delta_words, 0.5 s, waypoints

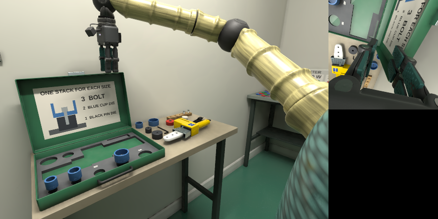R -221 23 703, -8 99 9, -63 -12 76, 33. Base. Camera 1142, -1 28 96, 100 2 0

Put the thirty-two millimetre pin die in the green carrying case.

R right 99 down 87 away 52 tipnear 3 ccw 2 tipright 3 open 8 B500500500
